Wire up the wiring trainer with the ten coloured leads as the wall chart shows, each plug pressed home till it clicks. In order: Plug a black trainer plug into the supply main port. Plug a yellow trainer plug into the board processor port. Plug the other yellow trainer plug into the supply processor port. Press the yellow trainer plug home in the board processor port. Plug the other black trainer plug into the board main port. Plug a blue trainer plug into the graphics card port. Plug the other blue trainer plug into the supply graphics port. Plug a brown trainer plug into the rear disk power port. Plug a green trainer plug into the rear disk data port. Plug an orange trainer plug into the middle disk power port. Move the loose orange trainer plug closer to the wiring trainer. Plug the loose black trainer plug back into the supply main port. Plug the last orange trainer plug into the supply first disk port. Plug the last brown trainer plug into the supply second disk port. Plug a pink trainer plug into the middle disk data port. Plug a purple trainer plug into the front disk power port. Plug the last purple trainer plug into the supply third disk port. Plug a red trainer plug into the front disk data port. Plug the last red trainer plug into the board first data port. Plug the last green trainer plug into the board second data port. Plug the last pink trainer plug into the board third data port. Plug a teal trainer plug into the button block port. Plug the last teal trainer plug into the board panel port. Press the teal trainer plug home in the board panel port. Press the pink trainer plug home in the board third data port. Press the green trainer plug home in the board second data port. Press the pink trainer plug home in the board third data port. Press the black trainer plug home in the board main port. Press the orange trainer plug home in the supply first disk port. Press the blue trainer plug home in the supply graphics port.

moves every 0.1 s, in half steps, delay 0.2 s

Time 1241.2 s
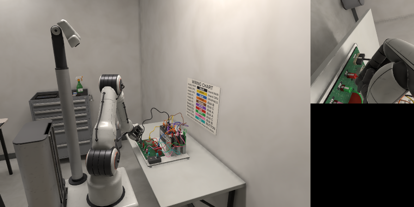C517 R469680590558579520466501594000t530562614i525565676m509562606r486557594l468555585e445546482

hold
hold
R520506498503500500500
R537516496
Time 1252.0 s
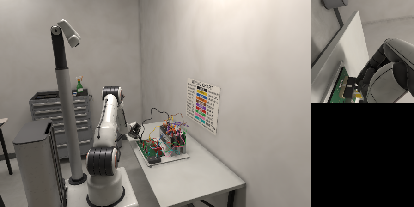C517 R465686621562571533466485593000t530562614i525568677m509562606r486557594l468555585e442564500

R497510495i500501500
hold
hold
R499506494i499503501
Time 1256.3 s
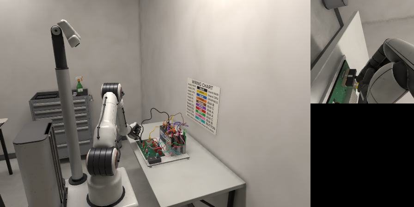C517 R466684612562571534466485593000t530562614i523574679m509562606r486557594l468555585e442558495

R517418472507492501500
R541412481509490502500
R557422492510488503500
R566430504510488503500
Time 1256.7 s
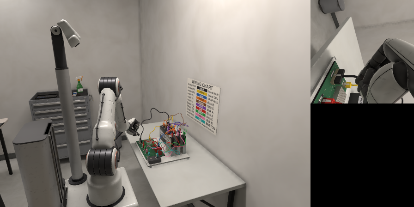C517 R463672607560570538463483591000t530562614i525568677m509562606r486557594l468555585e443548485

R570446515510488503500
R576454527513488503500
R579464535512488502500
R581470546510488503500
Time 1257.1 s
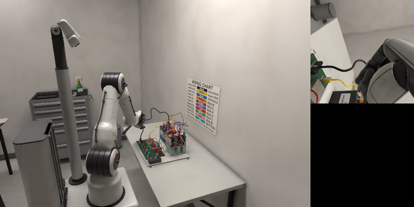C517 R477654608555567550454474585000t530562614i525568677m509562606r486557594l468555585e451543476

R579478558510490503500
R575490567509492502500
R568498572
R562506570
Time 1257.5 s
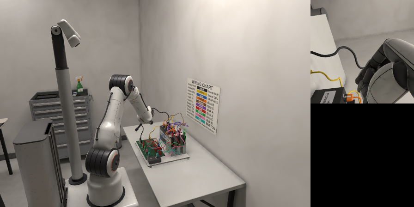C517 R493648619549564559448467579000t530562614i525568677m509562606r486557594l468555585e460547480

R551514558
R539518544
R525516530
R516512518
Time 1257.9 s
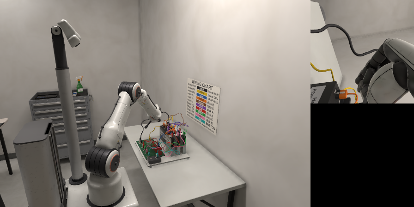C517 R507650634547564561446466577000t530562614i525568677m509562606r486557594l468555585e467558490

R508508509
R503502505
R500500503
hold
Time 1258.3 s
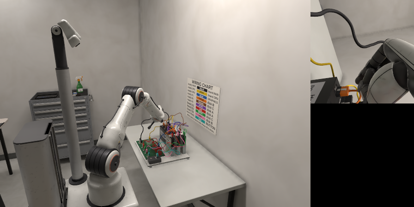C517 R511653639547563561446466577000t530562614i525568677m509562606r486557594l468555585e470564494

hold
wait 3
R498496496
hold
R497496498
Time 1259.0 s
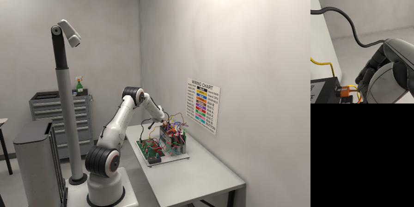C517 R512653640548563562446465577000t530562614i525568677m509562606r486557594l468555585e470564495

hold
hold
R507506498
R516516500
R514518501
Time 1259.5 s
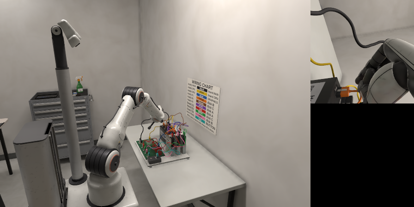C517 R511653640548563562446465577000t530562614i525568677m509562606r486557594l468555585e470564495

R507512498
R502506497
R500506497
R500506497
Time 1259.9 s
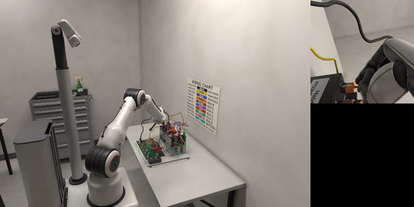C517 R514657640547563562446465577000t530562614i525568677m509562606r486557594l468555585e472567496

R498504496
R498504496
R498504496i500499500
R498506496
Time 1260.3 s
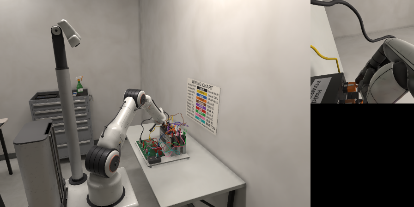C517 R514658640548563562446465577000t530562614i525569677m509562606r486557594l468555585e472568497

hold
R498504496i500498499
R498502496i500497499
Ri500496499
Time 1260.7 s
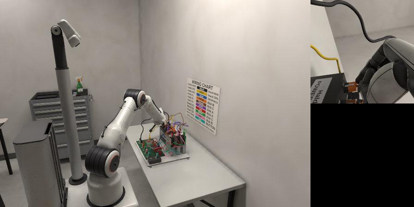C517 R514659640548562562446465577000t530562614i524570677m509562606r486557594l468555585e472568497

Ri500499500
Ri500497499
R500502497i500497499
hold
R498502496
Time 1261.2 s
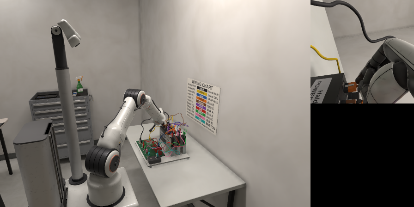C517 R514658640548562562446465577000t530562614i524569677m509562606r486557594l468555585e472568497

R499504494i500497499
R501504493
R501504493
R499502494
R499500494i500496499
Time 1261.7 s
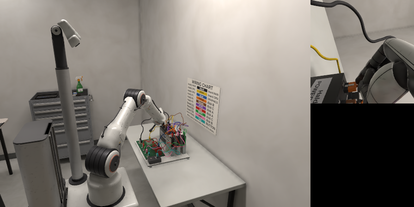C517 R514658640548562562446465577000t530562614i524569677m509562606r486557594l468555585e472568497

hold
Ri501496499
Ri501496499
hold
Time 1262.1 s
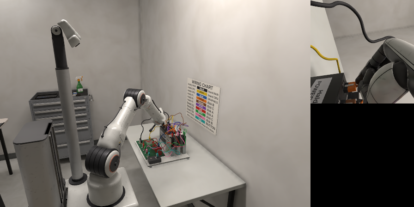C517 R514658639548562562446465577000t530562614i524569677m509562606r486557594l468555585e472567497

hold
R500496497
R498492496
R497488495i500496499
R491482495
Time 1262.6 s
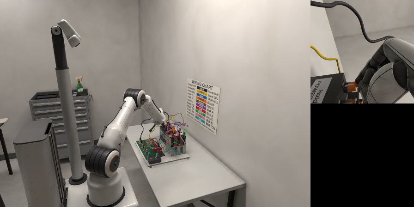C517 R514658639548563562446465577000t530562614i525568677m509562606r486557594l468555585e472567496

R481474492i500498499
R470466484498498499500
R459460468497494495500i500502501
R456452455493490492500
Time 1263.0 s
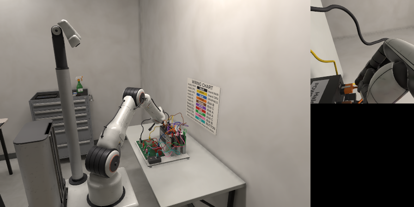C517 R512655639548563562446465577000t530562614i525564675m509562606r486557594l468555585e471565495

R467456445490484487500
R481464444485476483500i499503501
R491474447482472481500
R496478451481470479500
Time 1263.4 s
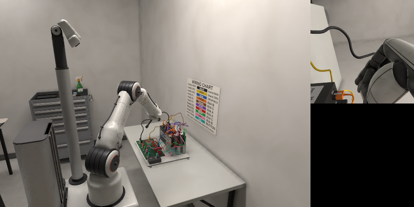C517 R504646630547562563438472574000t530562614i525565676m509562606r486557594l468555585e466554487

R499484450481470479500
R504486450480468477500
R508488448479466475500
R512490446476466476500
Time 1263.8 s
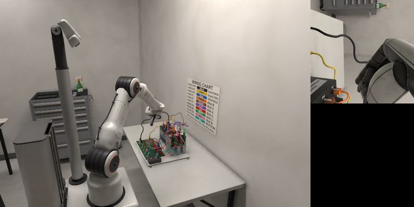C517 R502642620544562565421492561000t530562614i524568677m509562606r486557594l468555585e466548479

R519492444477466474500
R532500441477466474500
R549512445477468477500
R566524453481472479500
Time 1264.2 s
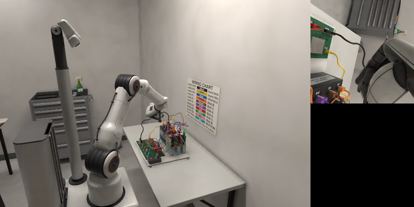C517 R504640609539563567409516538000t530562614i524568677m509562606r486557594l468555585e467545474

R573534476487484487500
R571538498492494494500
R556532514
R538522520
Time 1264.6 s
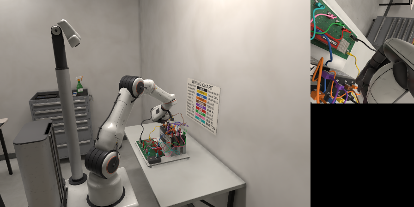C517 R517644600535566567407533517000t530562614i524568677m509562606r486557594l468555585e473548475

R522512517
R514508511
R508502506
R505500504
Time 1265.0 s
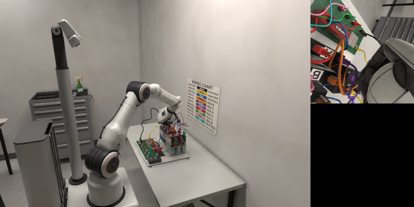C517 R526650604535567565407534515000t530562614i524568677m509562606r486557594l468555585e479555481

hold
hold
hold
R503502502498500493500
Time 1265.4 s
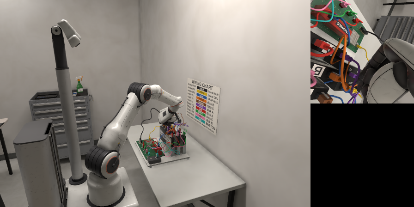C517 R527651605536567565407534516000t530562614i524568677m509562606r486557594l468555585e480557482

R507506508491498485500
R504510511483496476500
R506510512476494469500
R506510515475494467500
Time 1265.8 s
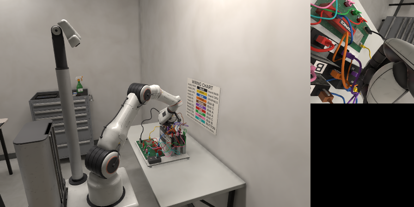C517 R529653607540567563410542513000t530562614i524568677m509562606r486557594l468555585e480558484

R512512517478496470500
R518510516488498480500
R520508516
R518504512
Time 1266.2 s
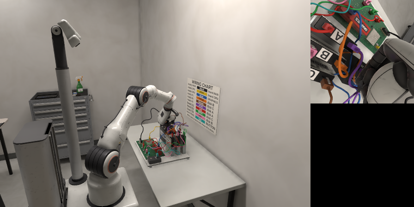C517 R531655610551567555420560502000t530562614i524568677m509562606r486557594l468555585e477563490

R512502507
R506500502
R504500501
hold
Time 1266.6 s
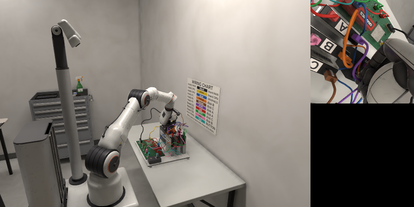C517 R535657613553566553422562500000t530562614i524568677m509562606r486557594l468555585e478568494

hold
hold
R500498500498500499500
R502500501
R502502501
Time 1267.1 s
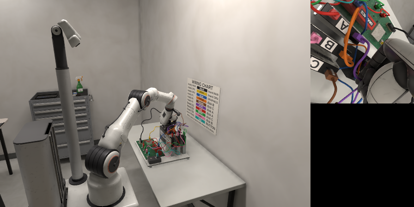C517 R536658613553566554422563500000t530562614i524568677m509562606r486557594l468555585e479569494

R501504498
R500504497
R497504498
R497504498
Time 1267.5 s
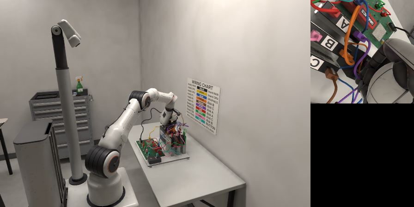C517 R536658614553566553422563500000t530562614i524568677m509562606r486557594l468555585e479570495

R498506496i500503501
Ri499504501
R498504496i499505502
R497502498
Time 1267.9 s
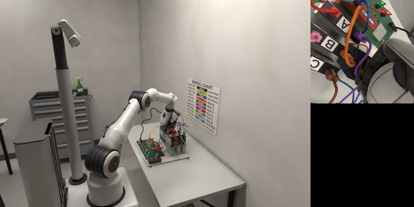C517 R536659614553566553422563500000t530562614i525565676m509561606r486557594l468555585e479570495

R497498498i499506502
hold
Ri499508503
Ri499507502
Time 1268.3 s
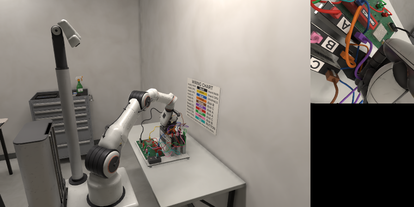C517 R536659614553566553422563500000t530562614i525565676m509561606r486557594l468555585e479570495

Ri499508503
Ri498508503
R497500498i498509503
R497494498i498508502
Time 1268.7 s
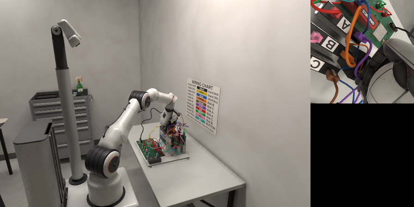C517 R536659614553566553422563500000t530562614i525565676m509561606r486557594l468555585e479570495

R496490499i498509503
R496488502i499505502
R496490502
R496496502i499505501
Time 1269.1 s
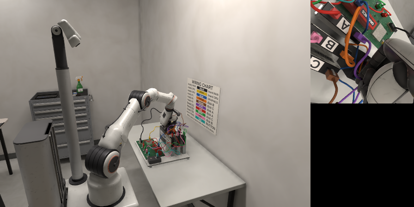C517 R536659613553566553422563500000t530562614i524568677m509561606r486557594l468555585e479570495

R496500502i499504501
R497502500
R498502499i499506502
R497504498
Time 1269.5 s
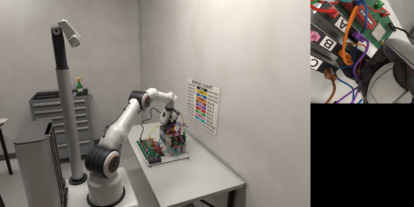C517 R536658614553566553422563500000t530562614i524568677m509561606r486557594l468555585e479570495

R497508498
R498508496
R498508496
R497508495
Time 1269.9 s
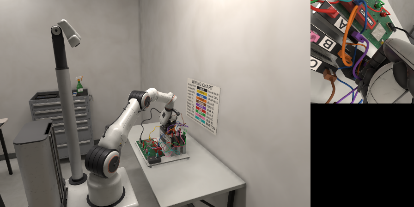C517 R536658614553566553422563500000t530562614i525567676m509561606r486557594l468555585e479570495

R497508495
hold
R497502498i498510503
hold
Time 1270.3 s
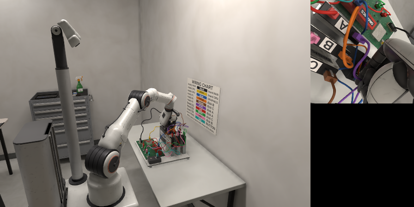C517 R535659614554566553422563500000t530562614i525565676m509561606r486557594l468555585e479569495

hold
R498506499i498511503
R498508499i498511503
R498510496i498512504
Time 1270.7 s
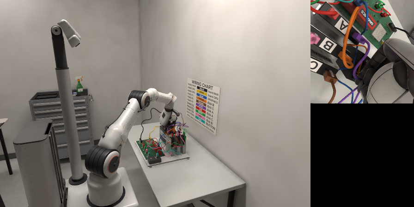C517 R535659614554566553422563500000t530562614i525566676m509561606r486557594l468555585e478569495

R498510496i497516504
R500510497i497515504
Ri498514504
R498510499i497517505
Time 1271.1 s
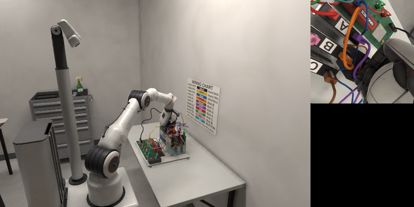C517 R535659614554566553422563500000t530562614i525565675m509561606r486557594l468555585e478569495

Ri498508503
Ri497514505
Ri499505502
Ri498509503
Ri499507502
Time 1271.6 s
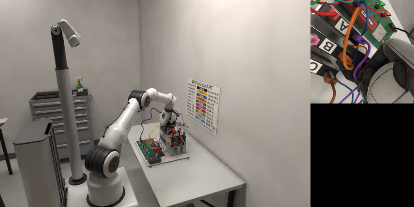C517 R535660614553566553422563500000t530562614i525565675m509561606r486557594l468555585e478569495

Ri499508503
R500502497i499507503
R500498497i499506503
R500494497i499504502
R498492499i499501501
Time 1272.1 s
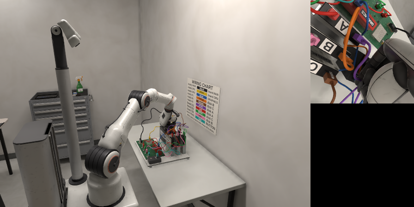C517 R535660614553566553422563500000t530562614i525564674m509561606r486557594l468555585e478570495

R497488498i500499500
R498486496i500497499
R496484492
R490488487i500502501
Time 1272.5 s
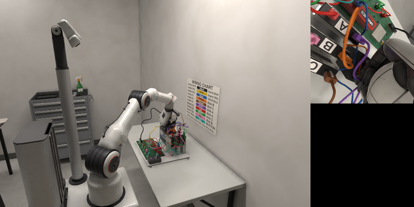C517 R535659614553566553422563500000t530562614i525565675m509561606r486557594l468555585e478569495

R481486482502500501500i499504502
R474484474503502505500i499505502
R474480472510504513500
R481480472519508525500
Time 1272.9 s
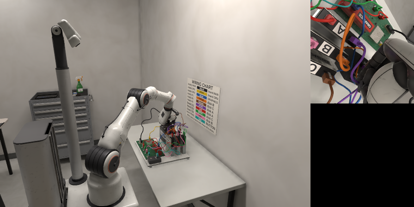C517 R533657612553566553422563500000t530562614i525566676m509561606r486557594l468555585e477565493

R487480474522510533500
R490480474525514536500
R486480476526518531500
R477476477524524527500
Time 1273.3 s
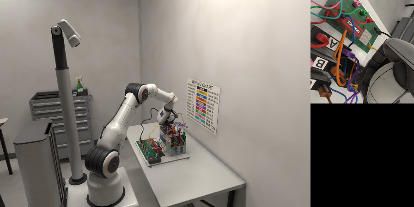C517 R529653607547567557415552509000t530562614i524568677m509561606r486557594l468555585e477557485

R471474479523528523500
R469476481522528520500
R470476484522530520500
R469474488522530520500
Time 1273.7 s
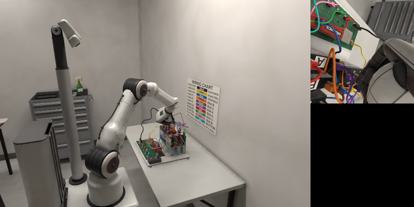C517 R523648602543565562410527534000t530562614i524568677m509561606r486557594l468555585e475549477

R469474491519526518500
R468476492514522514500
R474478494509514507500
R482484496505506504500
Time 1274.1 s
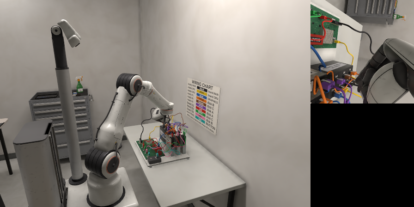C517 R518643600547563562416509554000t530562614i524568677m509561606r486557594l468555585e469543470

R488490498
hold
hold
hold
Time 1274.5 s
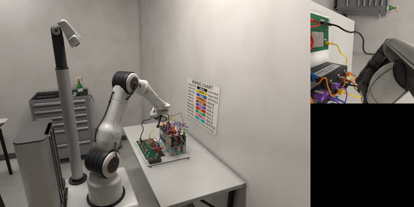C517 R513640600549562562421501562000t530562614i524568677m509561606r486557594l468555585e466540467

hold
R484498485501502498500
R466498475503506500500
R448498466503512500500
R445500464503518500500
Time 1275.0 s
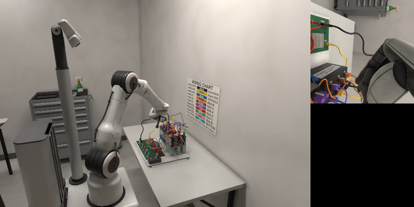C517 R511640598550561562422501562000t530562614i524568677m509561606r486557594l468555585e465540466

R449504465503522500500
R460504470503520500500
R469504475501518498500
R473504479500516500500
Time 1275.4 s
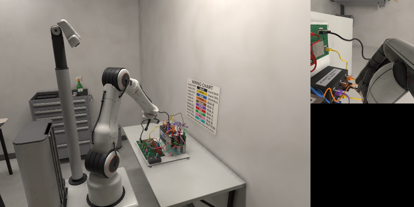C517 R501640591557560556431499572000t530562614i524568677m509561606r486557594l468555585e457535459

R475504483502514501500
R480504484503514500500
R480504484503516500500
R480504484503516500500
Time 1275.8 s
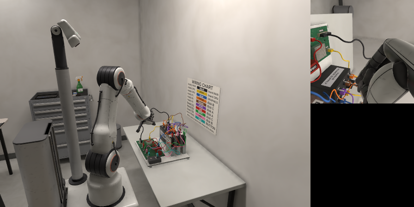C517 R496641587563560550439498579000t530562614i524568677m509561606r486557594l468555585e453533455

R480504484503516500500
R481506479501516498500
R481508479501518498500
R478510480503520500500
